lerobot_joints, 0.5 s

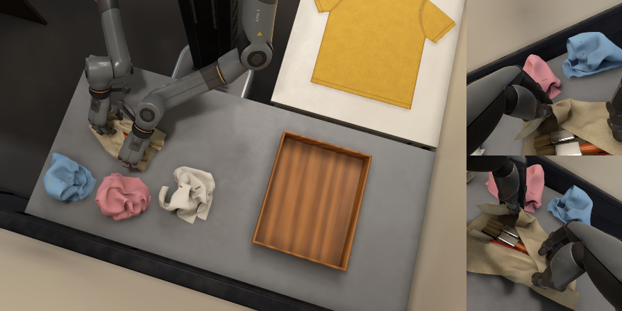R joints -11 15 -32 99 -14 -52 56, 464 -140 33, 0 18 -98, 97 -23 -5, 33, tips 17 20 124, 26 70 125, 6 71 125, -15 71 121. L joints 22 14 -62 71 -23 -38 93, 561 -56 49, 18 -30 -94, -98 -1 -18, 0, tips 16 -40 125, 24 -54 126, 6 -52 127, -13 -47 121. Torso joints 820. Base. Camera 670 349 1165, -19 -6 -98, -30 95 0
{"right_j1.pos": -10.6, "right_j2.pos": 15.0, "right_j3.pos": -31.9, "right_j4.pos": 98.7, "right_j5.pos": -14.2, "right_j6.pos": -52.2, "right_j7.pos": 55.7, "right_grip.pos": 35, "right_thumb_x.pos": 16.9, "right_thumb_y.pos": 20.5, "right_thumb_z.pos": 123.7, "right_index_x.pos": 25.6, "right_index_y.pos": 69.7, "right_index_z.pos": 125.1, "right_middle_x.pos": 5.6, "right_middle_y.pos": 71.0, "right_middle_z.pos": 124.5, "right_ring_x.pos": -14.8, "right_ring_y.pos": 71.4, "right_ring_z.pos": 121.2, "left_j1.pos": 22.1, "left_j2.pos": 14.1, "left_j3.pos": -61.6, "left_j4.pos": 70.7, "left_j5.pos": -23.0, "left_j6.pos": -38.4, "left_j7.pos": 93.4, "left_grip.pos": 0, "left_thumb_x.pos": 16.5, "left_thumb_y.pos": -40.4, "left_thumb_z.pos": 124.8, "left_index_x.pos": 24.1, "left_index_y.pos": -54.3, "left_index_z.pos": 125.8, "left_middle_x.pos": 5.6, "left_middle_y.pos": -51.9, "left_middle_z.pos": 126.6, "left_ring_x.pos": -12.6, "left_ring_y.pos": -47.3, "left_ring_z.pos": 120.7, "t1.pos": 820.2, "forward.pos": 0.0, "left.pos": 0.0, "turn_left.pos": 0.0}

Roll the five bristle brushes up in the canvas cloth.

{"right_j1.pos": -9.6, "right_j2.pos": 14.9, "right_j3.pos": -31.6, "right_j4.pos": 97.7, "right_j5.pos": -13.6, "right_j6.pos": -52.1, "right_j7.pos": 55.5, "right_grip.pos": 15, "right_thumb_x.pos": 16.8, "right_thumb_y.pos": 28.7, "right_thumb_z.pos": 124.0, "right_index_x.pos": 24.0, "right_index_y.pos": 56.5, "right_index_z.pos": 125.2, "right_middle_x.pos": 5.6, "right_middle_y.pos": 61.4, "right_middle_z.pos": 124.5, "right_ring_x.pos": -14.3, "right_ring_y.pos": 60.8, "right_ring_z.pos": 121.2, "left_j1.pos": 22.1, "left_j2.pos": 14.0, "left_j3.pos": -61.6, "left_j4.pos": 70.6, "left_j5.pos": -22.9, "left_j6.pos": -38.4, "left_j7.pos": 93.3, "left_grip.pos": 0, "left_thumb_x.pos": 18.9, "left_thumb_y.pos": -61.0, "left_thumb_z.pos": 117.2, "left_index_x.pos": 23.0, "left_index_y.pos": -41.7, "left_index_z.pos": 120.7, "left_middle_x.pos": 5.6, "left_middle_y.pos": -43.2, "left_middle_z.pos": 122.2, "left_ring_x.pos": -12.6, "left_ring_y.pos": -48.1, "left_ring_z.pos": 120.9, "t1.pos": 820.1, "forward.pos": 0.2, "left.pos": 0.0, "turn_left.pos": 0.0}
